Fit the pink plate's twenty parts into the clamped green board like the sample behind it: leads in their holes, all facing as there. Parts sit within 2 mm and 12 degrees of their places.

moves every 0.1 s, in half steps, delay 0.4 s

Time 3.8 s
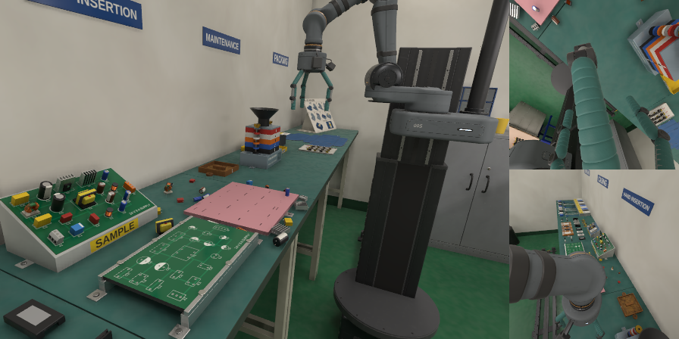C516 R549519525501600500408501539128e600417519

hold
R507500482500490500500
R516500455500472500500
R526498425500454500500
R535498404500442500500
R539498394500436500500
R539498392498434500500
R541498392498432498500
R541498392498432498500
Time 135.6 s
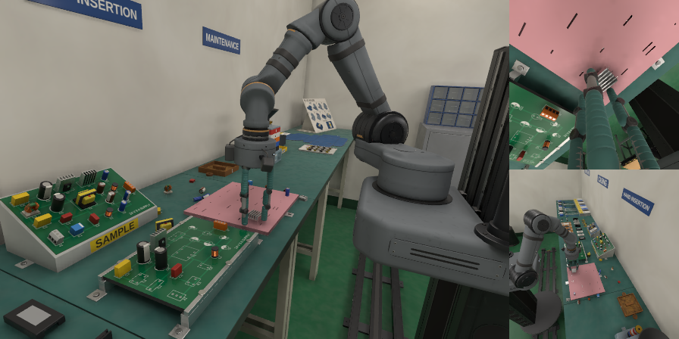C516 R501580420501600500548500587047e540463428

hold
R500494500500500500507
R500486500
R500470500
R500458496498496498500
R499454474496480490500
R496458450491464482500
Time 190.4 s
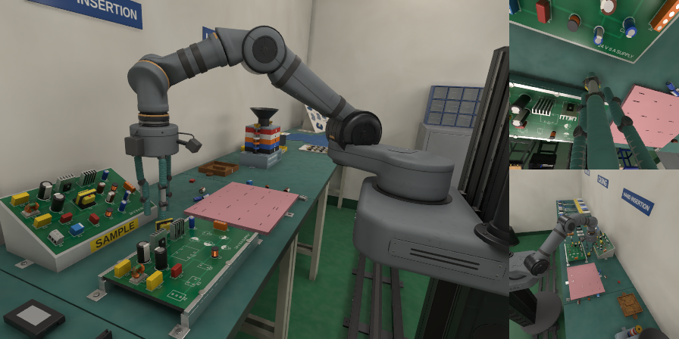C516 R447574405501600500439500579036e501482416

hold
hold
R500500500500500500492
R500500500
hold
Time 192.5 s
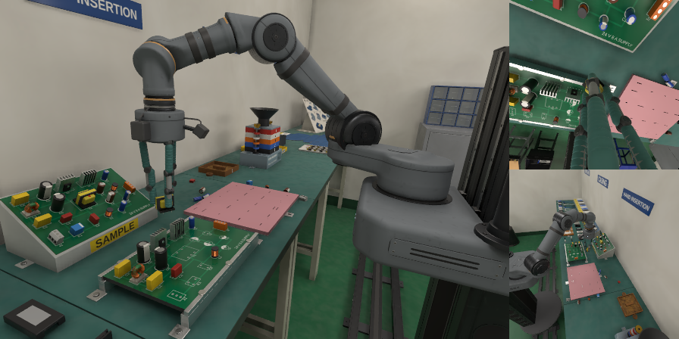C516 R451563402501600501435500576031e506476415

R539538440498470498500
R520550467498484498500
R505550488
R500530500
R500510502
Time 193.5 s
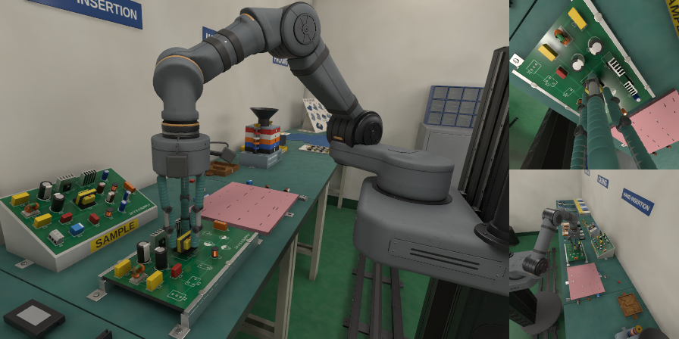C516 R469572375501600501408501538031e514474401

R500504500
R500506500
R500504500
hold
R500500500
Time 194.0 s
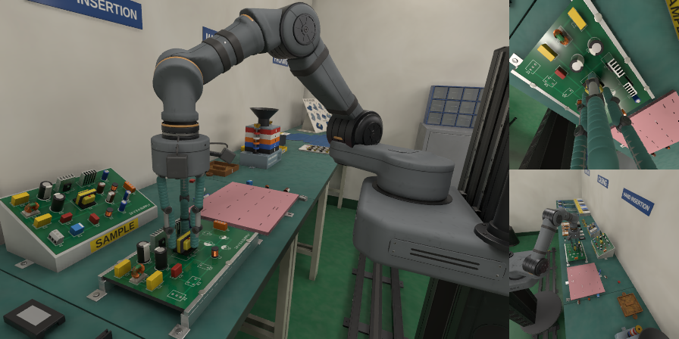C516 R469573375501600501407501537031e514475401

hold
hold
R500502500
R500504500500500500510
R500504500500500500505
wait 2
R500496500
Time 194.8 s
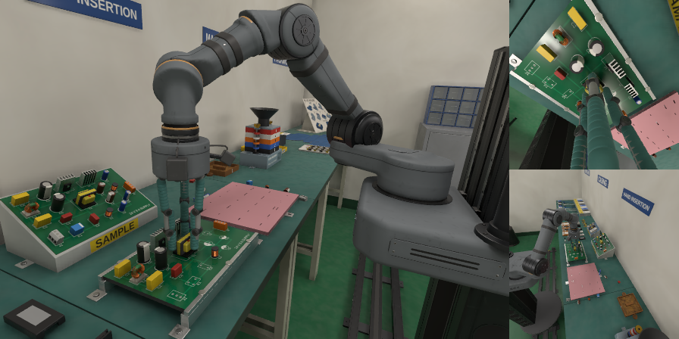C516 R468574375501600501407501537031e514475401

R500484500
R500468502
R500458506500504500500
R497458518500514500500
R493468552500536502500
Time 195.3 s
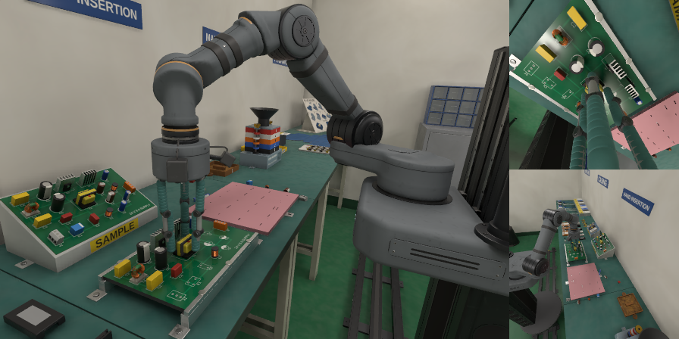C516 R469574375501600501407501537036e514475401

R486482591500558504497
R483492611500570504500
R481498613500574504500
R483502611498574504500
R485500613498574506500
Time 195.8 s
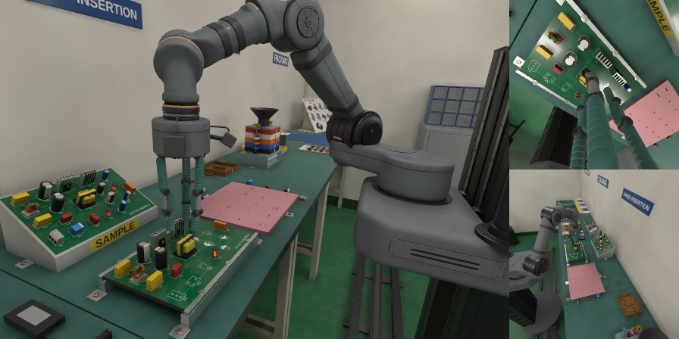C516 R467564380500600501413500549036e517471405

R483500613498572506500e511510558
R483500611498572506500
R483500611496572506500
R483500611496572506500
R483500613496574506500
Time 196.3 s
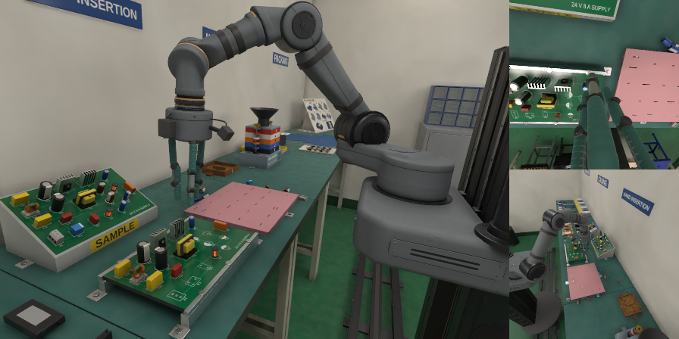C516 R463563410497600501464498593033e520470422

R481500613494574506500
R483500611494572506500
R483500611494572506500
R483500611494572506500
R483500611494572506500
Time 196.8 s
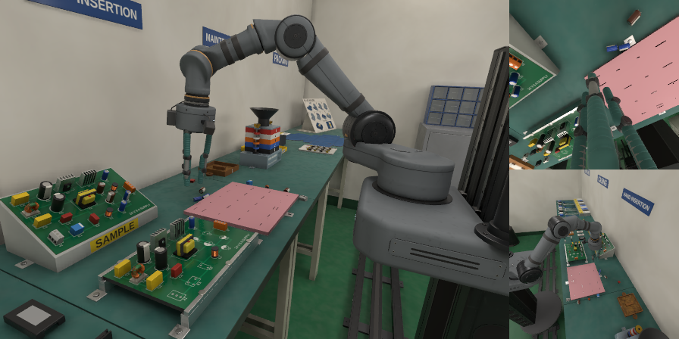C516 R458563440492600501532501595033e520473437

R483500613492574506500
R483500611492572508500
R483500611492572508500e481552557
R483504607490568506500e473562555
R484526585492552506500e472560545
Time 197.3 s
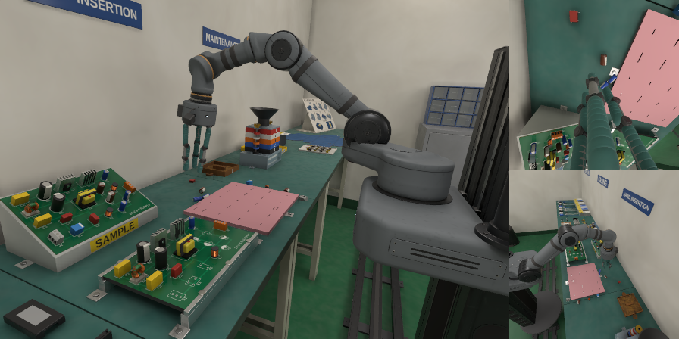C516 R453564471488599501585509552033e516479452

R485548557498532504500
R489554529500514502500
R493546512
R494528504
R496510500
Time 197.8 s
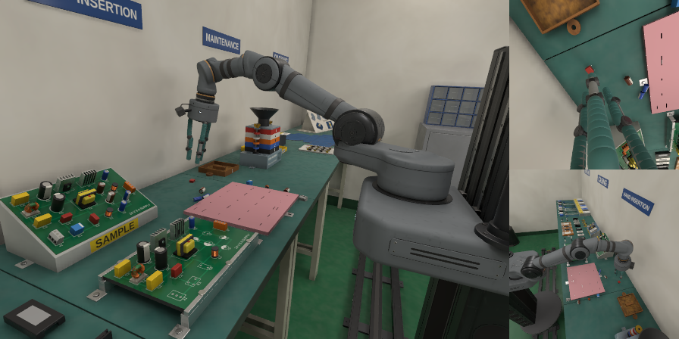C516 R448566499484599501598516490033e510493466

R500500500502500500500
hold
R500500500
R496502498
R486514491
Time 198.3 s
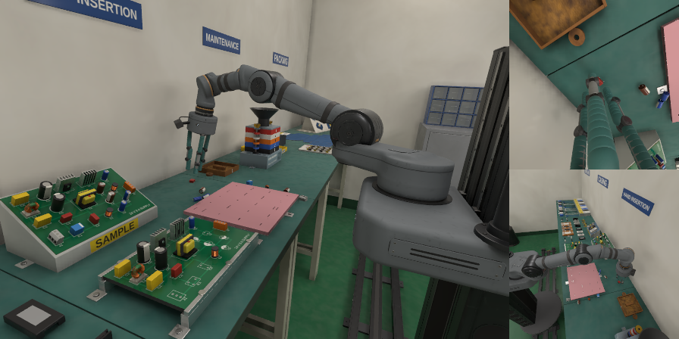C516 R446576503483599501597517484033e507501469

R475526485
R475534489
R482536495
R492524498
R496510498
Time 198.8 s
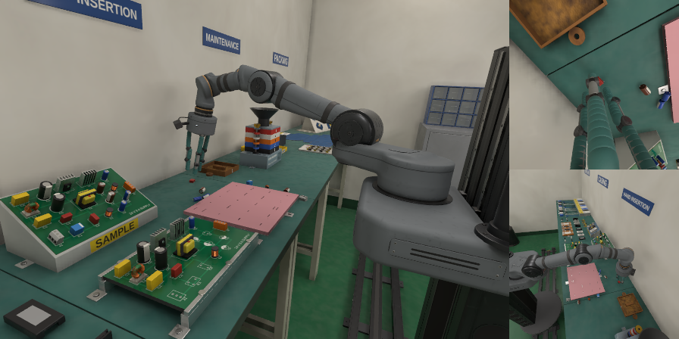C516 R445577502484599502597517484033e506501468

hold
hold
R500500502500500502487
hold
hold
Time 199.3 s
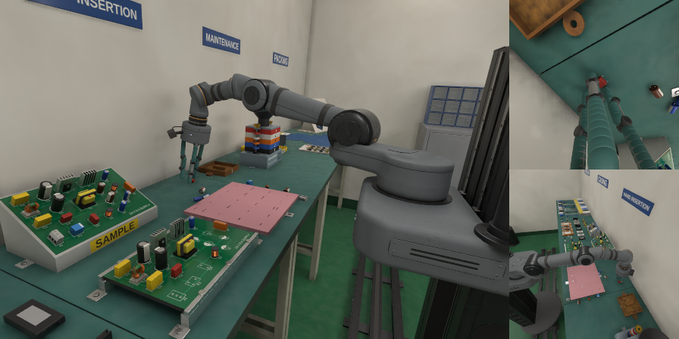C516 R441584500484599502597516484033e503507467

hold
hold
hold
hold
R500502500500500500507
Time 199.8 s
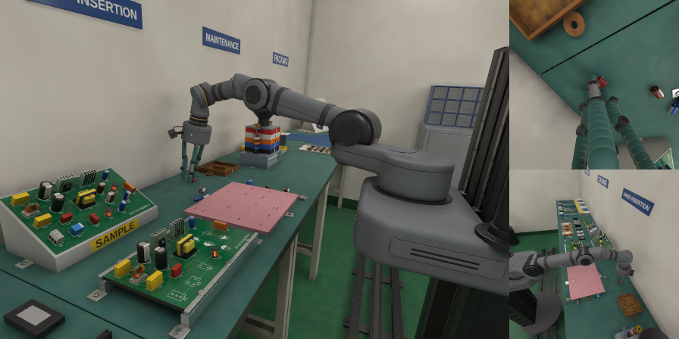C516 R441584500483598502597517484025e504506467

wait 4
R500494500
R500484500
R504466496
R508450492
R517432481500494496500
R524428467500484492500
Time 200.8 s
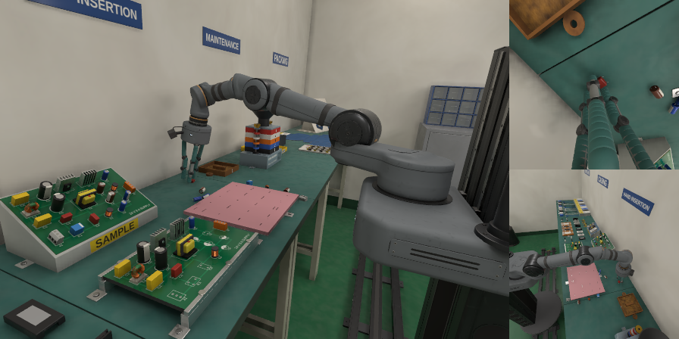C516 R441583500483599502597517484024e504506467

R535450438499464486500
R544480414499446480500e508456466
R547496402497436476500e502466460
R547500400493434476500e498474460
R547502400489436479500
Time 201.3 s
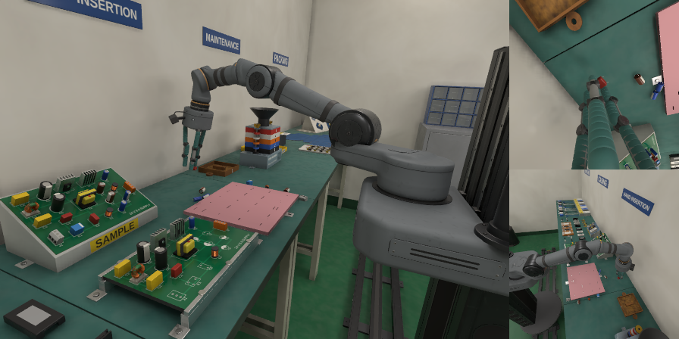C516 R444569496484599501598516489024e506496464

R547502402487436479500
R547502402485434481500
R545502400481434481500
R547500400479436483500
R545500400477436483500
